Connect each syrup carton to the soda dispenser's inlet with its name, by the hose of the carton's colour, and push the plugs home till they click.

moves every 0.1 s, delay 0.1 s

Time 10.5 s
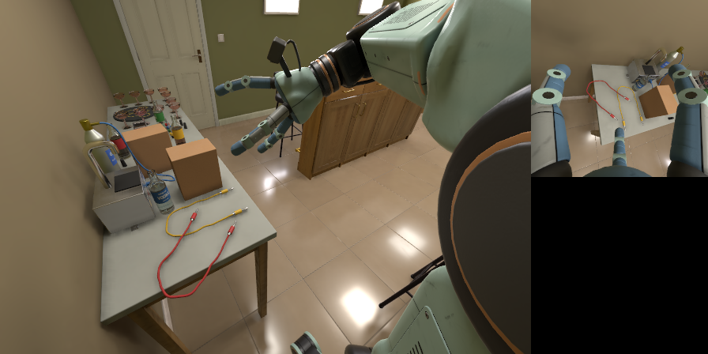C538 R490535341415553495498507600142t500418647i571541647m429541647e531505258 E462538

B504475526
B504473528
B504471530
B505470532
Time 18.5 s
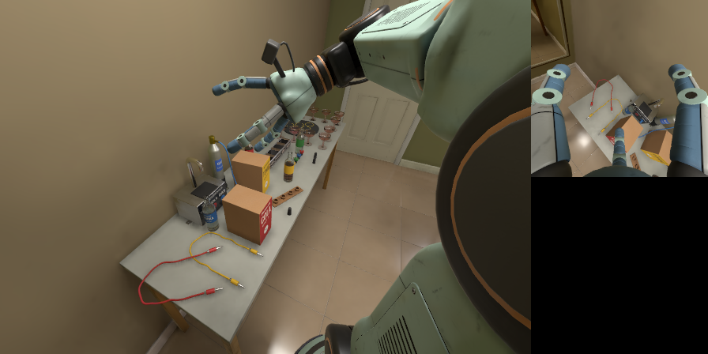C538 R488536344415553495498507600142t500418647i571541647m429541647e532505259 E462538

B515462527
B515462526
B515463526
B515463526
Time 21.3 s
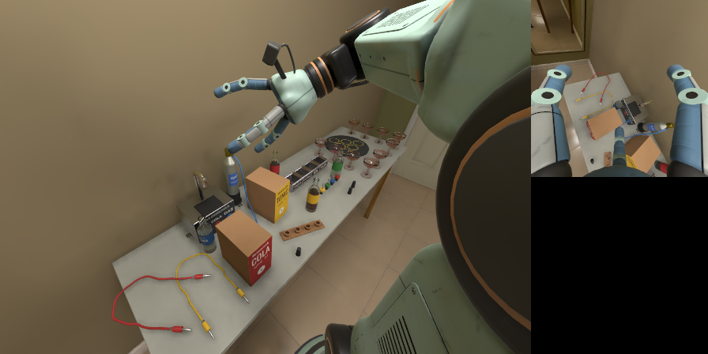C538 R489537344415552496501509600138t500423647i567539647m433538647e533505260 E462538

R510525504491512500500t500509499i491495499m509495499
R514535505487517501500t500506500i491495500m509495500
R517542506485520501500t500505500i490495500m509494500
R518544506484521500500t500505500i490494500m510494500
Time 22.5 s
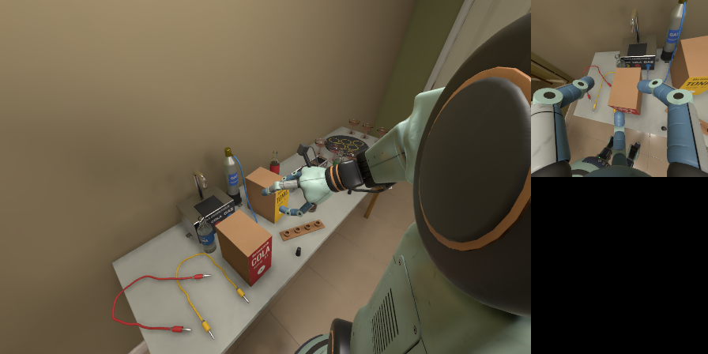C538 R511591353426560531567563538063t500453647i531518647m469518647e532505265 E462538

R518545507483522500500t500512500i495497500m505497500
R518545507483522500500t500512500i496498500m504498500
R518547508482523500500t500506499i498499499m502499499
R518547509482523499500t500506498i490494496m510494496
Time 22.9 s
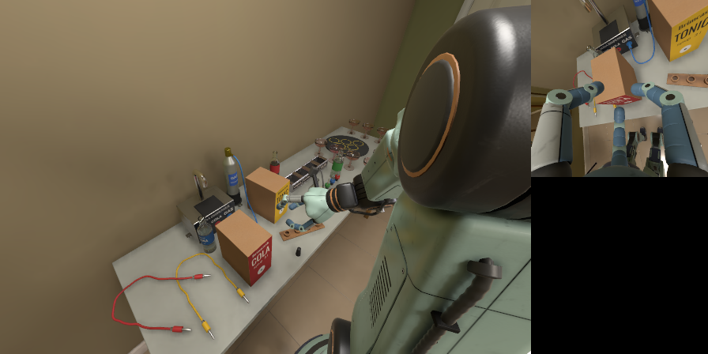C538 R520612357437568537572569496042t500468647i524514647m476514647e536505277 E462538

R518545508483522499500t500505500i499499500m501499500
R518544507484522500500t500505499i494497498m506497498
R518546508483522500500t500511497i489493495m512493495
R518545509483521500500t500501501i503502501m497502501
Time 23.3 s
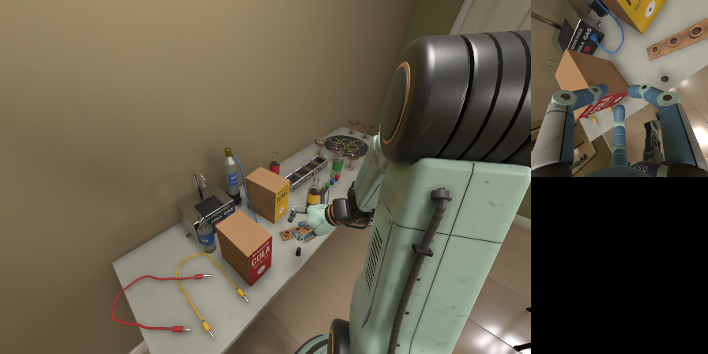C538 R528633360449578537563563455029t500474646i518511645m482511645e541509294 E462538

R519546509483522500500
R519545508483522500500
R517542507484521500500
R515537507486518500500
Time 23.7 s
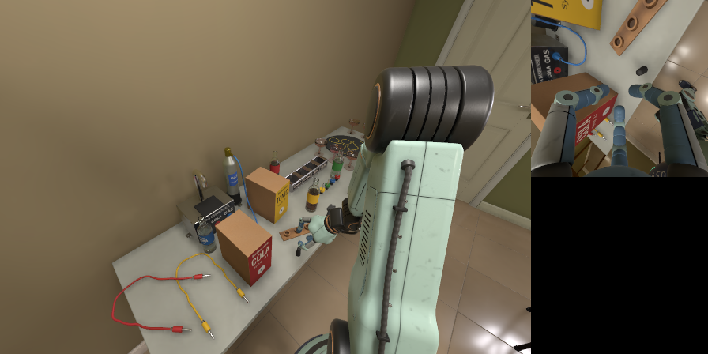C538 R537653363459586530542547422034t500475647i521512646m479512646e547517313 E462538

R512529506489514499500
R508520504493510499500
R504512502496506500500
R502505501498503500500
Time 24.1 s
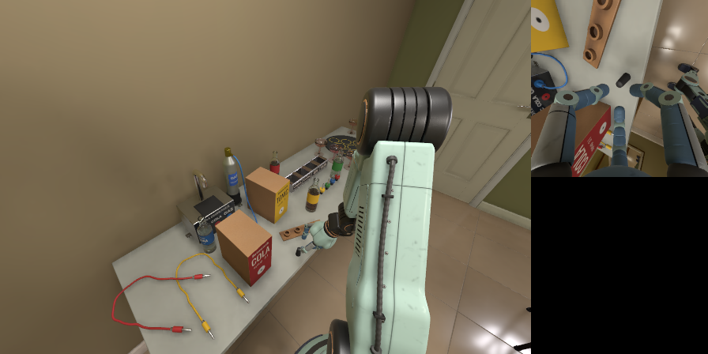C538 R541666365465590524525534409035t500474647i522513646m478513646e551526325 E462538

R501501500
hold
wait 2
R497503501
R493508502
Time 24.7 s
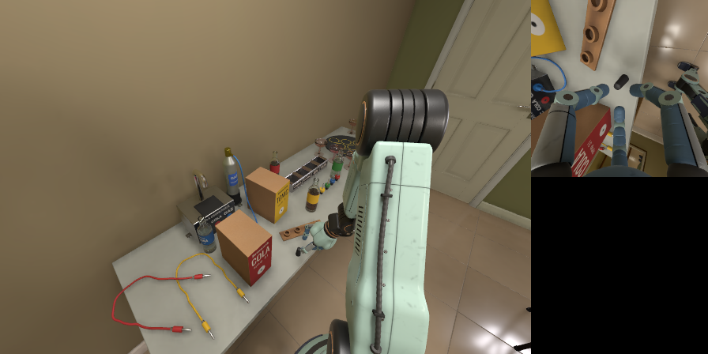C538 R541666365465591524525533409035t500474647i522513646m478513646e551526326 E462538

R489515504
R486520505
R490520504
R494519503t500506500i496498500m504498500
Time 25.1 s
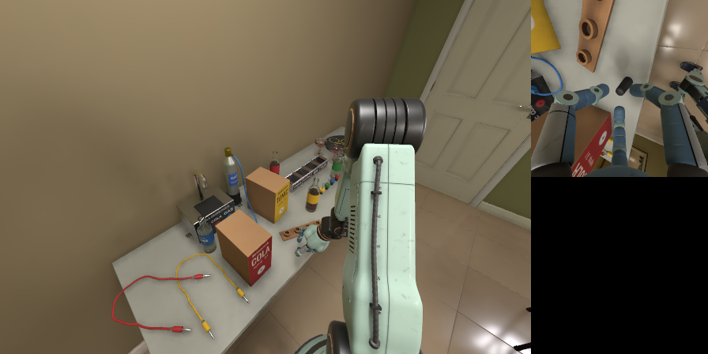C538 R537673367465591523525533409035t500474647i522513646m478513646e549531331 E462538

R498516501
R500512500t500506500i496498500m504498500
R500506500t500503500i496497500m504498500
Rt500503499i497498499m503498499
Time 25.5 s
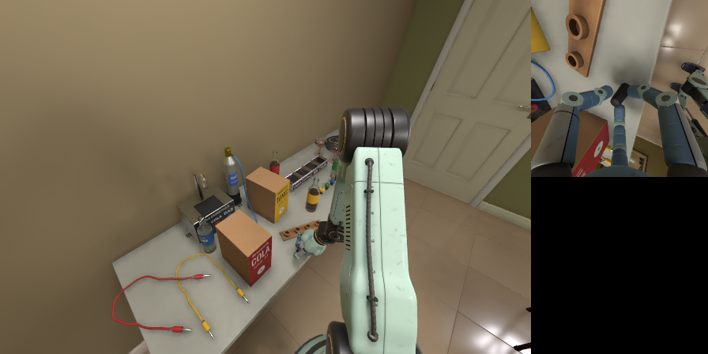C538 R536679367465591523525533409024t500481647i518511646m482511646e549537337 E462538

Rt500506497i493496497m507496497
Rt500502499i498499499m501499499
Rt500504498i496498498m504497498
Rt500498501i501501501m499501501
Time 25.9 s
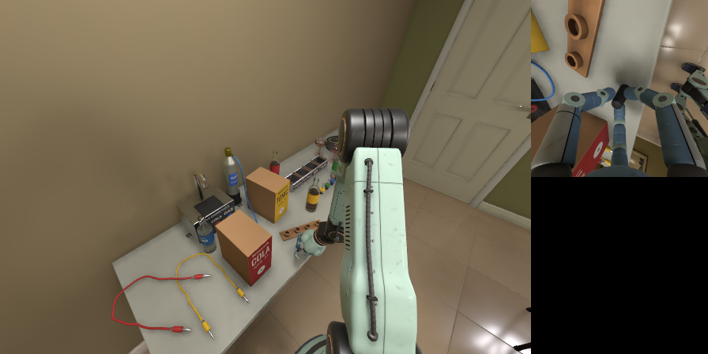C538 R536679367465591523525533409016t500484645i514508645m485508645e549537337 E462538

Rt500502499i497498499m503498499
Rt500505498i493496497m507496497
Rt500506497i492495496m508495496
Rt500506498i492496496m508496496
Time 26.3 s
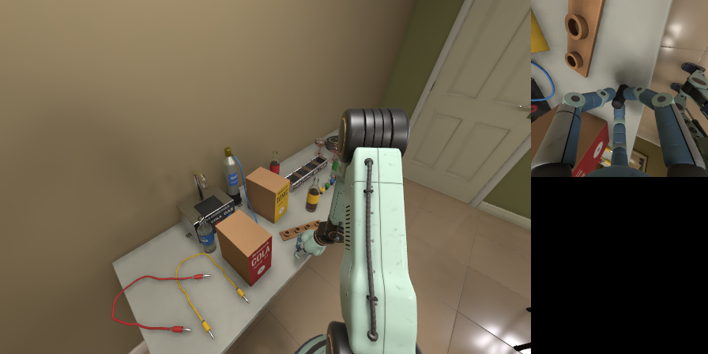C538 R536679367465591523525533409013t500486645i513507645m487508645e549537337 E462538

hold
hold
R500493500m507495497
R501486501
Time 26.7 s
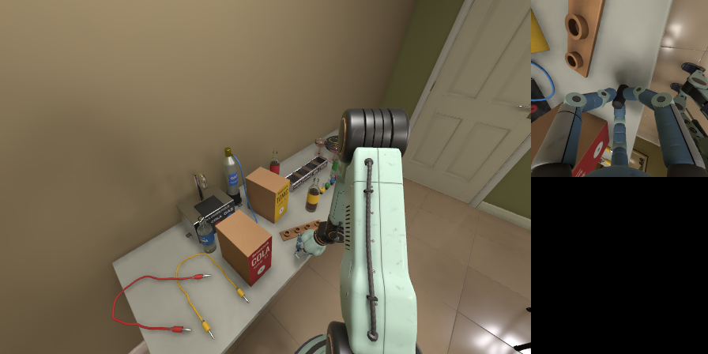C538 R536679367465591523525533409013t500486645i513507645m487508645e549537337 E462538

R507482507
R514482514
R522488523
R528496529
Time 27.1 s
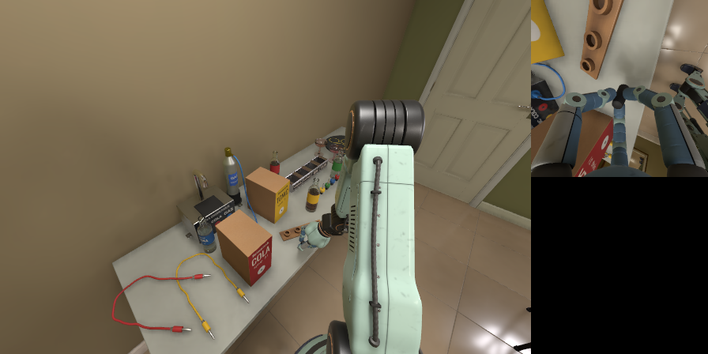C538 R540672372465591524525533409013t500486645i513507645m487507645e550532332 E462538

R531500532
R530501532
R530500533
R530499533
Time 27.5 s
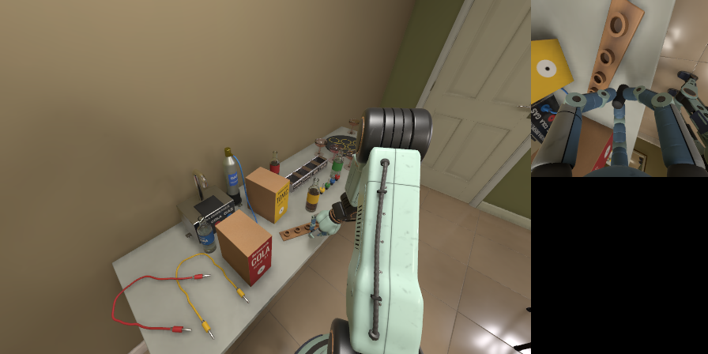C538 R553671386465591523525533409013t500486645i513507645m487507645e557536335 E462538

R530500532
R530500532
R530500532500500499500
R530500531
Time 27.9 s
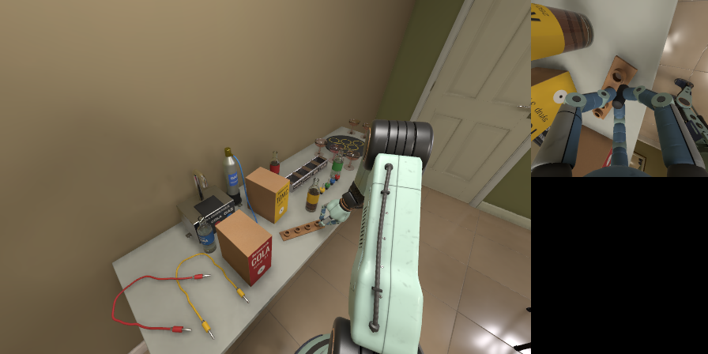C538 R568671402465591523525533409013t500486645i513507645m487507645e565546340 E462538

R530500532
R529501531
R522505524
R515509516
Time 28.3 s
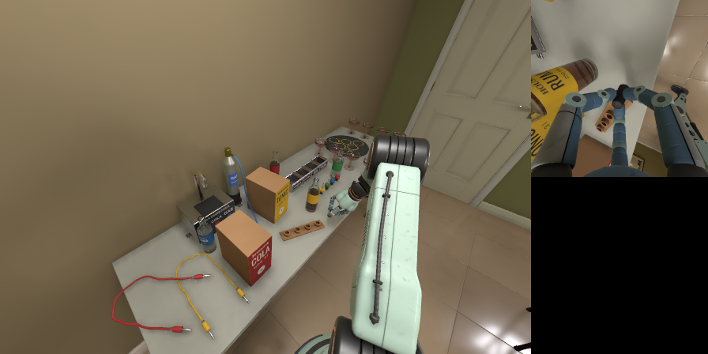C538 R579672414465591523525533409013t500486645i513507645m487507645e570554343 E462538

R507512508
R502514503
R500513500
R500511500
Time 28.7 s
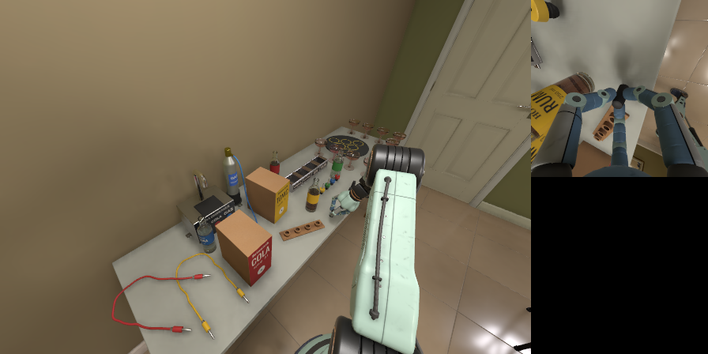C538 R582677417465591523525533409013t500486645i513507645m487507645e573561346 E462538

R500506500
hold
hold
Rt500504498i494498498m506497497
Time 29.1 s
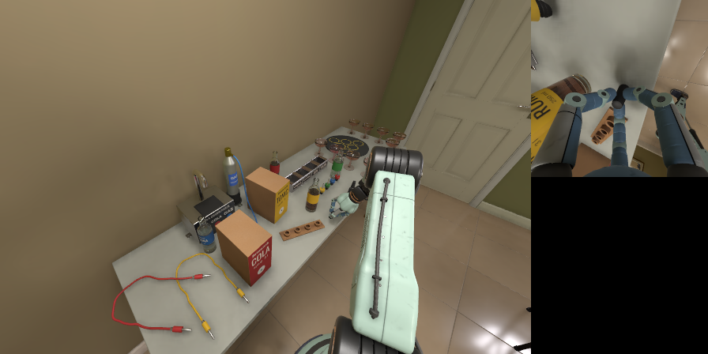C538 R582679417465591524525533409013t500486645i513507645m487507645e574563346 E462538

Rt500501499i498499499m502499499
Rt500499500i501500500m499500500
Rt500497500i503501500m497501500
Rt500495500i504503500m496502500
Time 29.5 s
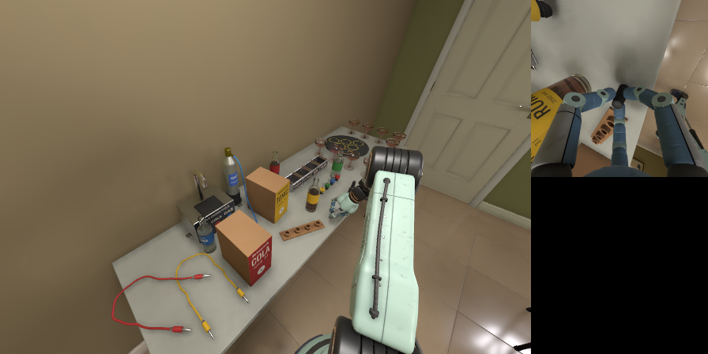C538 R582679417465591524525533409015t500485645i514507645m486508645e574563346 E462538

Rt500491501i507505501m493504501
Ri506504501
hold
hold
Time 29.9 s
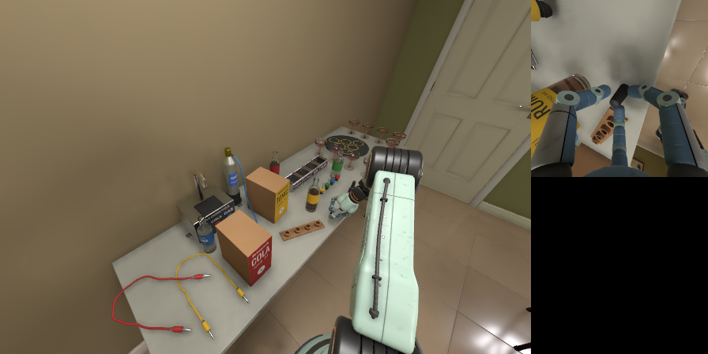C538 R582679417465591524525533409031t500476646i520512646m480511646e574563346 E462538

hold
R500494500t500499500i502501500m499501500
R500486500
R500475500500499500500
R499468499501496500500
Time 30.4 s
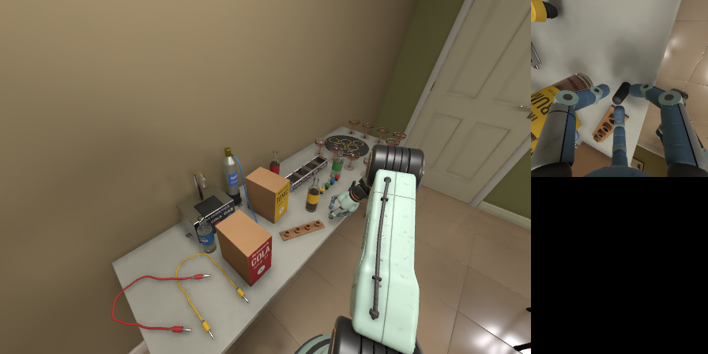C538 R582676417465591524525533409034t500475646i522513646m478512646e573561346 E462538

R499473499503487498500
R499483499506478496500
R497488498507473495500
R494489496507471495500
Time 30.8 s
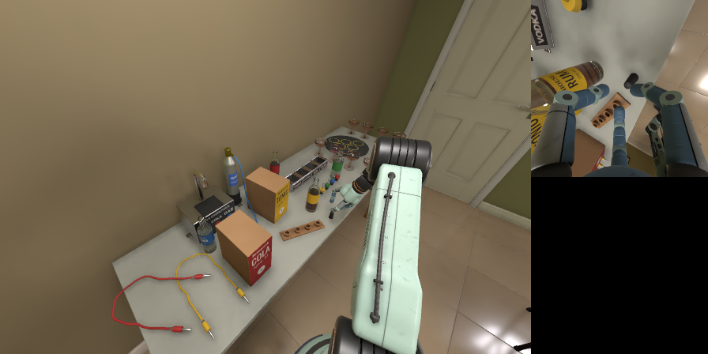C538 R582665417464591522542537417035t500475646i523513646m478513646e572555343 E462538

R487486491507470496500
R480483486506470498500
R475480481505470499500
R473478479505470499500
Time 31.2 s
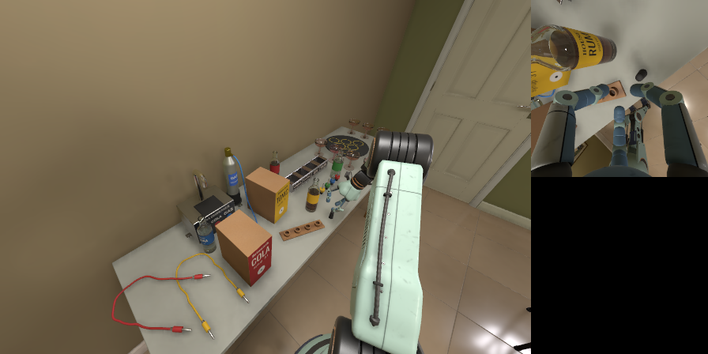C538 R576659413461591515575540448035t500475646i523513646m478513646e569550341 E462538

R472477479505470499500
R472477479505469500500
R472478479506470501500
R472478479506470501500
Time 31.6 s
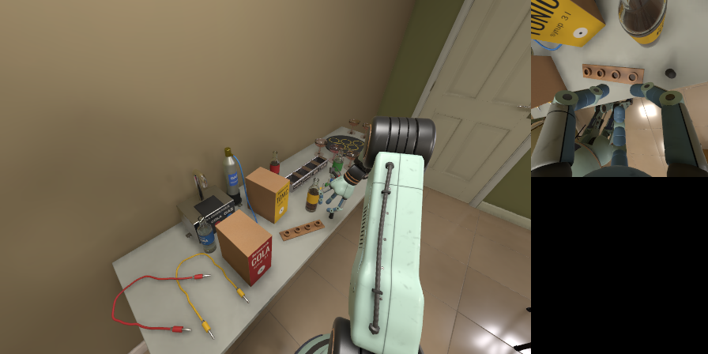C538 R564649403459591503591542492035t500475646i523513646m478513646e562540337 E462538

R472478479506470502500
R473479481505471502500
R473479481506470502500
R473479480506470503500
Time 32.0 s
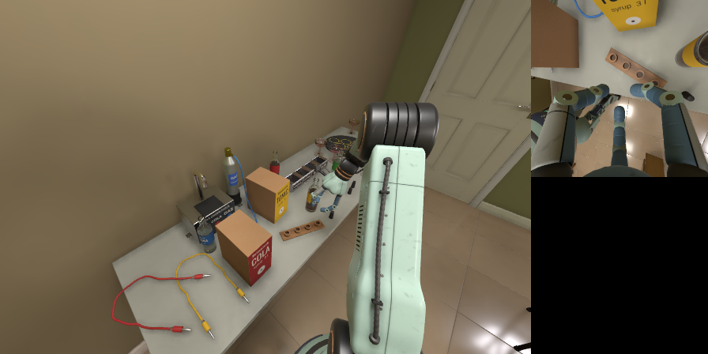C538 R551639394458590493583542536035t500475646i523513646m478513646e554532331 E462538

R474479480506471503500
R473479480506472503500
R469478477505473504500
R466478474504474504500
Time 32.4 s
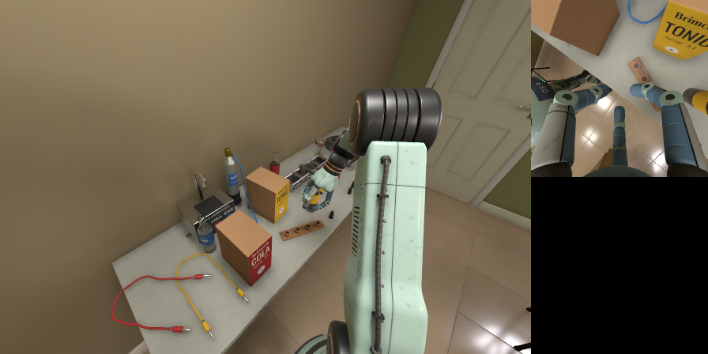C538 R540630385460590484557538573035t500475646i523513646m478513646e547525324 E462538

R463480472503473504500
R462483470502473504500
R462489469502473505500
R461493469501471506500
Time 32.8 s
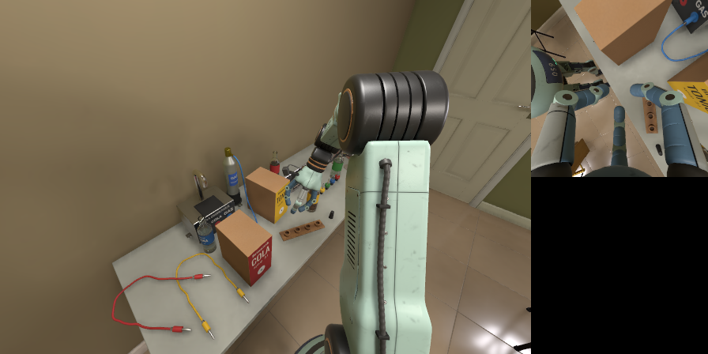C538 R524621372464589473521536591035t500475646i523513646m478513646e539519316 E462538

R464496472500471506500
R467498474499471507500
R471500476499471507500
R472501477499471508500
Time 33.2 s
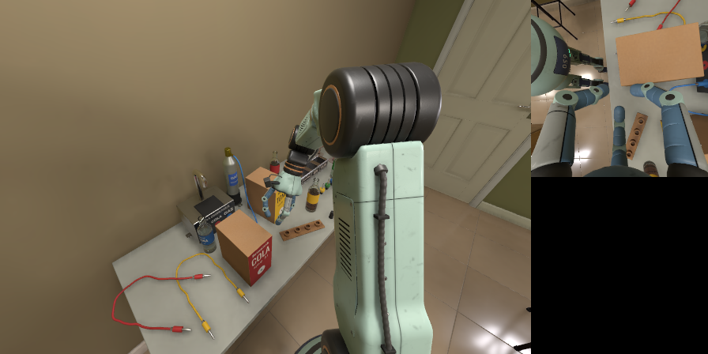C538 R508619358471587460476534591035t500475646i523513646m478513646e531516311 E462538

R472501478499471508500
R472500477499470508500
R472500477498470509500
R471501477497471509500
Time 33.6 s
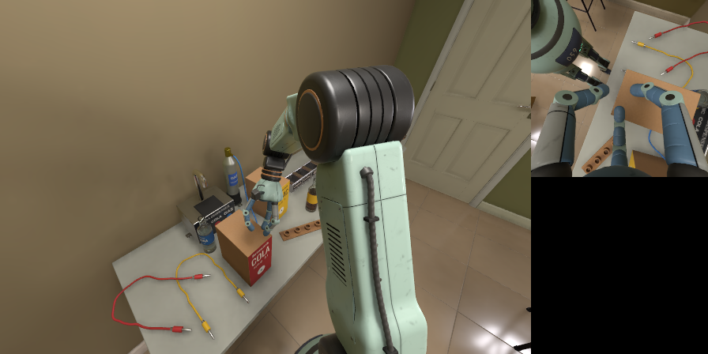C538 R496619348483584448435530570035t500475646i523513646m478513646e525517311 E462538

R468504476497472508500
R466508474496472507500
R466514475494472507500
R466519477492472507500
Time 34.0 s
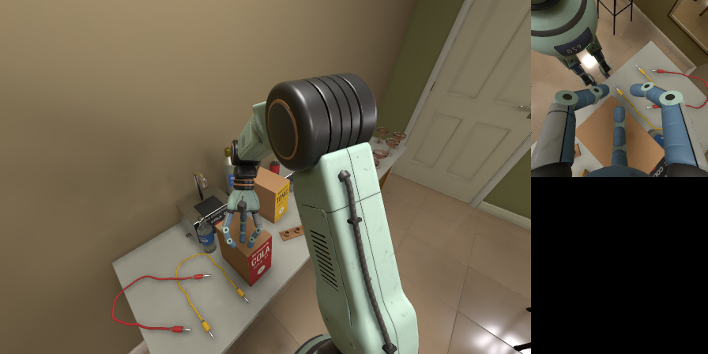C538 R482621336499580440408523532035t500475646i523513646m478513646e515520311 E462538

R468527481491473507500
R470533483490473506500
R472537486490474507500
R475537488489475508500
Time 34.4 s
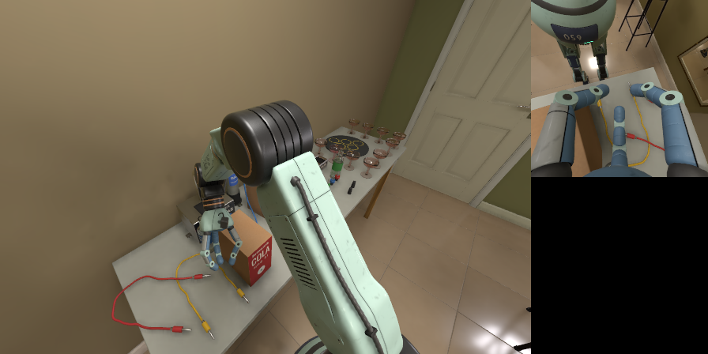C538 R467634326522571433403513481035t500475646i523513646m478513646e494536319 E462538

R479535490489475509500
R479535491488475510500
R479536491488475511500
R480534491488477511500
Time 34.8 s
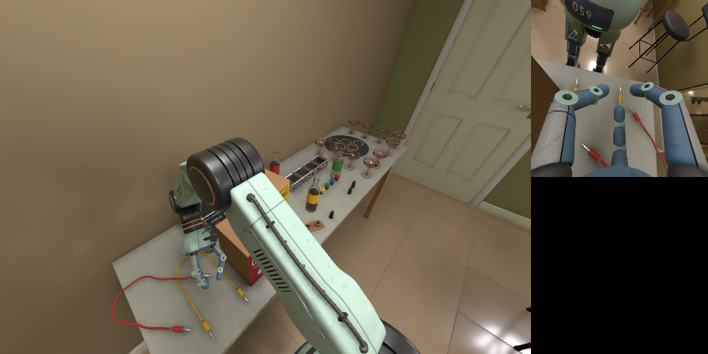C538 R459648322537563432414496449035t500475646i523513646m478513646e483549322 E462538

R488521494493486507500
hold
hold
hold
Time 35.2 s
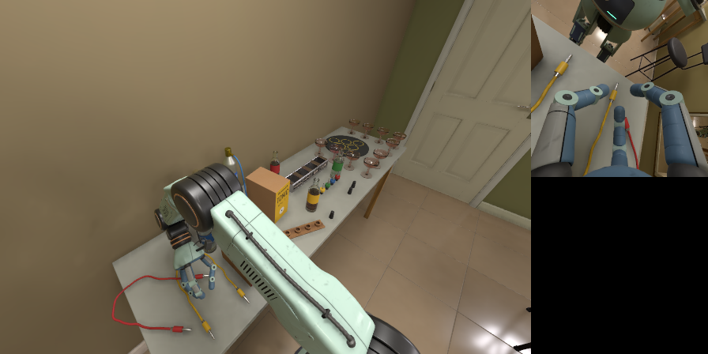C538 R454657319546560435429481432035t500475646i523513646m478513646e475560322 E462538

R490515496495490505500
R482529492490481509500
R482529491489481508500
R486523493491485507500
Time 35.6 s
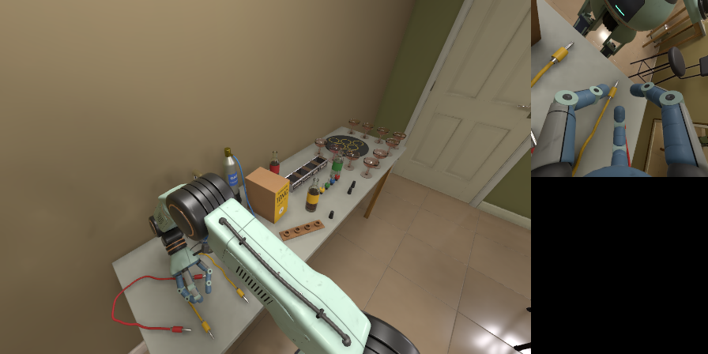C538 R449665317553558438444469423035t500475646i523513646m478513646e468571320 E462538

R491516495494490506500
R495509497497494504500
R498504499
hold
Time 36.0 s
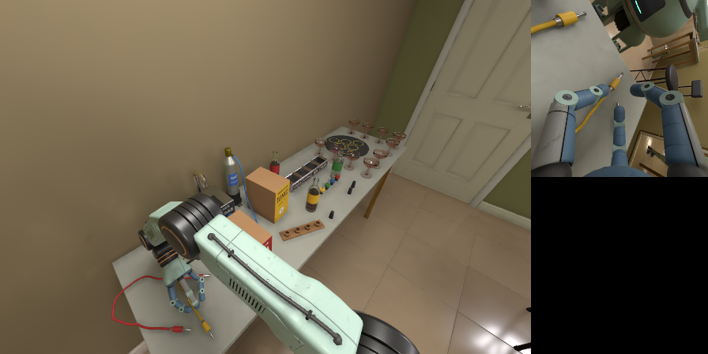C538 R446671316557557441457459419035t500475646i523513646m478513646e465577318 E462538

R500500500500500500500
hold
R500500500
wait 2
R503504496500501500500
R506509491
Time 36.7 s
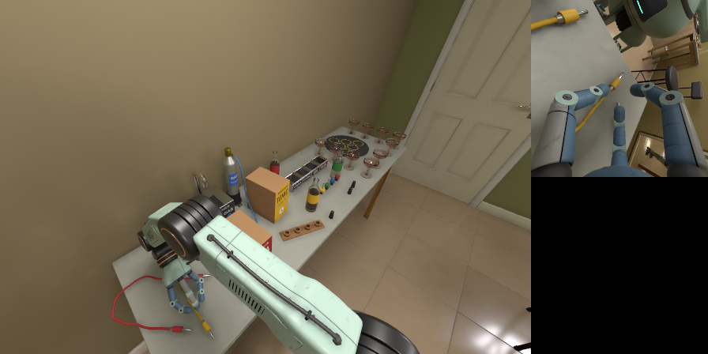C538 R446671316557557441458459419035t500475646i523513646m478513646e465577318 E462538

R509515486500503500500
R512519482500504500500
R512518483
R510515486500501500500t500504500i497498500m504498500
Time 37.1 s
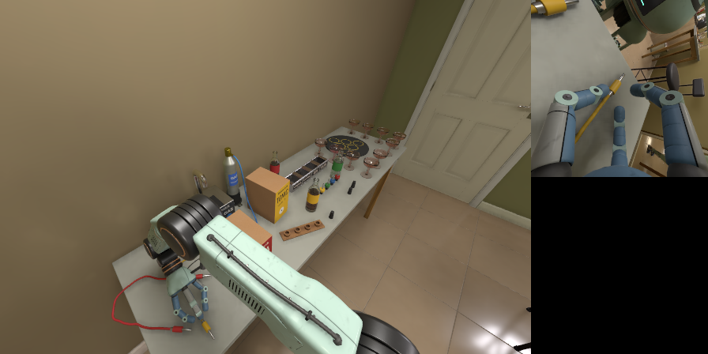C538 R449677310555557439455459421035t500475646i523513646m478513646e465577318 E462538

R507512491
R506509494t500504500i497498500
R503506497t500504500i497498500m504498500
R501505498t500503501i497498500
